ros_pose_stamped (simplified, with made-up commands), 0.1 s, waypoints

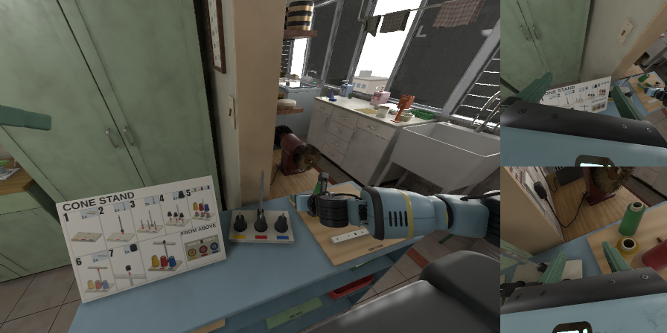R 507 -353 145, 81 -17 -57, -21 -98 -1, 68. L 437 234 531, 78 -34 -53, -43 -90 -5, 110. Base. Head -17 34. Camera 122 -26 602, 79 -24 -56, -29 -96 0
right_pose: {position: {x: 0.5071, y: -0.3531, z: 0.1445}, orientation: {x: 0.881, y: -0.094, z: 0.462, w: 0.046}}
right_gripper: {position: 0.0685}
left_pose: {position: {x: 0.4368, y: 0.2336, z: 0.5310}, orientation: {x: 0.850, y: -0.205, z: 0.479, w: 0.083}}
left_gripper: {position: 0.1100}
base: {forward: 0.0000, left: 0.0000, turn_left: 0.000}
head: {pan: -0.299, tilt: 0.600}

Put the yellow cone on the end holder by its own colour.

right_pose: {position: {x: 0.5121, y: -0.4017, z: 0.1446}, orientation: {x: 0.876, y: -0.140, z: 0.455, w: 0.069}}
left_pose: {position: {x: 0.4368, y: 0.2335, z: 0.5310}, orientation: {x: 0.849, y: -0.204, z: 0.480, w: 0.082}}
base: {forward: 0.0001, left: 0.0000, turn_left: 0.000}
head: {pan: -0.297, tilt: 0.600}
